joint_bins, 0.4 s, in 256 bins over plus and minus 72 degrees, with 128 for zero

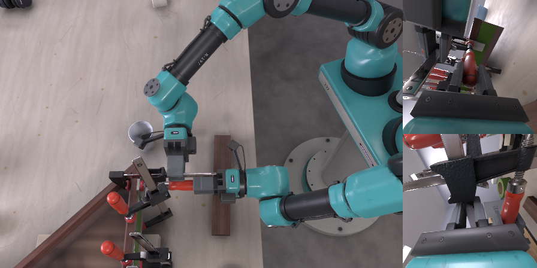R joints -14 54 66 88 53 150, 766 112 1102, 31 95 1, 0 1 -100, 19. L joints 4 40 112 157 58 -94, 721 130 1029, 96 -29 0, -2 -7 -100, 27. Camera 758 445 1923, -9 -45 -89, -95 30 -6

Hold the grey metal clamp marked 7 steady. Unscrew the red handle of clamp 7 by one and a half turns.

128 128 128 128 128 128 1 128 128 129 129 129 206 0
